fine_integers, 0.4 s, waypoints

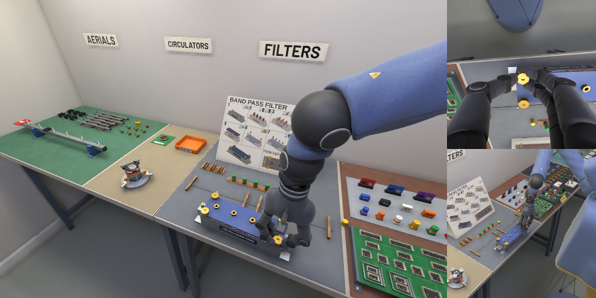R 466 -19 86, 0 0 -100, 22 98 0, 11, tips 0 -18 176, 15 16 178, -15 15 177. Camera 139 24 577, 78 27 -57, 32 -95 0
46599,-1914,8641,3441,31218,16,1062,0,-1759,17636,1517,1630,17776,-1517,1476,17748

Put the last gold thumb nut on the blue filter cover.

46440,-1837,8646,11856,29110,23,28,0,-1564,17543,1517,1481,17677,-1517,1328,17649
